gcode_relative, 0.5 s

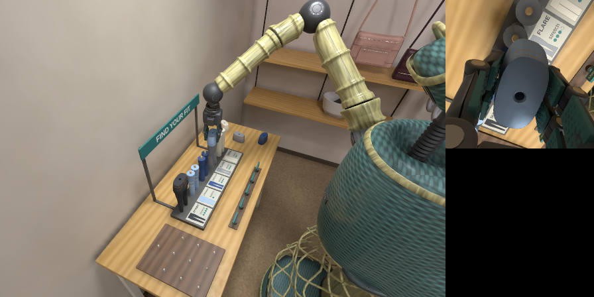R 713 -234 266, 0 -1 -100, -99 -12 0, 45. Camera 413 579 963, 21 -71 -67, -95 -32 4

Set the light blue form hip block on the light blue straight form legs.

G91 G1 X23.8 Y116.7 Z-14.4 A0.3 B0.0 C-9.3 S24.6
